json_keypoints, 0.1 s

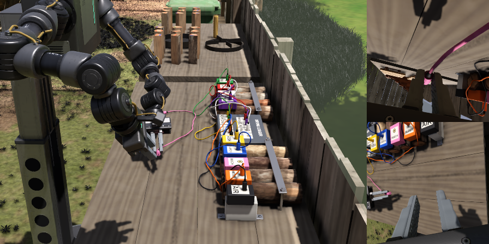R 414 -612 1145, 35 50 -79, 17 -87 -47, 27. L 393 -226 938, 14 -80 -58, 98 18 -1, 12. Base. Camera 537 -1652 1701, -3 91 -42, 100 4 0
{"right": {"points": [372.7, -671.5, 1240.0, 410.3, -591.5, 1155.6, 418.0, -631.9, 1133.7]}, "left": {"points": [376.5, -130.3, 1008.3, 409.1, -223.4, 938.1, 377.6, -229.2, 938.5]}, "base": [0.0, 0.0, 0.000]}

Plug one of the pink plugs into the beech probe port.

{"right": {"points": [372.7, -671.3, 1239.9, 410.3, -591.3, 1155.5, 418.0, -631.6, 1133.6]}, "left": {"points": [376.5, -179.2, 1029.2, 400.5, -276.1, 961.8, 380.7, -279.0, 961.9]}}
